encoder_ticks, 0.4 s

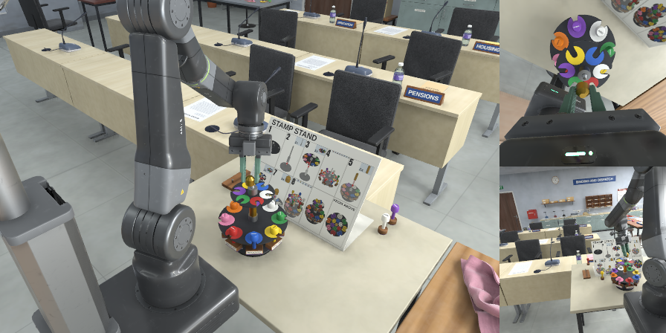R joints -22 20 108 -4 66 -15, 372 39 253, -19 -15 -97, 62 -78 0, 25. Torso joints 524. Base. Camera -223 -562 850, 59 59 -55, 70 -71 -2
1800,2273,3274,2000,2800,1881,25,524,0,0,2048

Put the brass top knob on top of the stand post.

1793,2287,3264,1982,2785,1829,0,524,0,0,2048
